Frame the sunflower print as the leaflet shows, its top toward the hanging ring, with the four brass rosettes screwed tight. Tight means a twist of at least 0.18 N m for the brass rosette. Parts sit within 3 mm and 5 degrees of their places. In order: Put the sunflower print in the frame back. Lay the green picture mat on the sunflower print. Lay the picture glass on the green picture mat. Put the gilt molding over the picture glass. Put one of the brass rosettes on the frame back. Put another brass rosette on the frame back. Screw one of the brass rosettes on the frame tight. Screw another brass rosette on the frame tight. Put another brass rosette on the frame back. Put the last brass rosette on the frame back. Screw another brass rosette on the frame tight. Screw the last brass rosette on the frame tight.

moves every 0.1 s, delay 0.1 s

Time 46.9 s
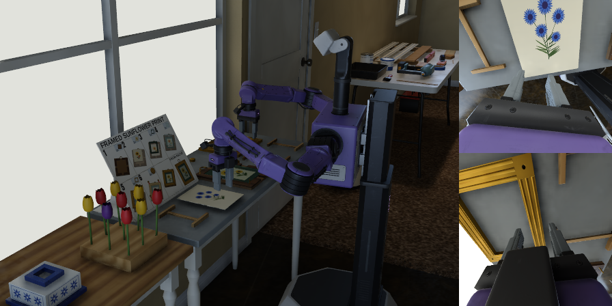C520 R521705883500600500589500455055e597665915 L496700718500600500575500566045e556669664

Re505471498
Re503470496
Re504470495
Re502470493
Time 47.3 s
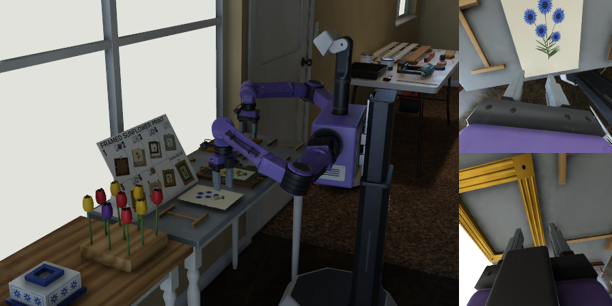C520 R521705883500600500589500455055e599653914 L496700718500600500575500566045e556669664

Re503469492
Re502468490
Re501467487
Re501466485
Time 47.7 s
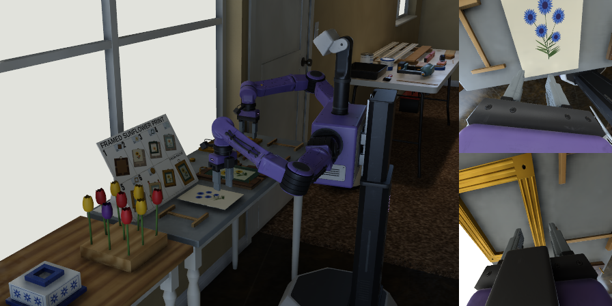C520 R521705883500600500589500455055e600641911 L496700718500600500575500566045e556669664

Re500466482
Re499471484
hold
hold
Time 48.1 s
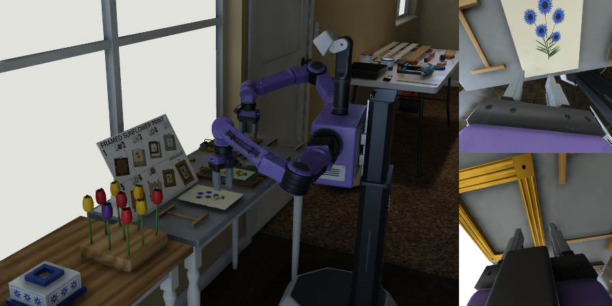C520 R521705883500600500589500455055e600632906 L496700718500600500575500566045e556669664

hold
hold
hold
R500506500
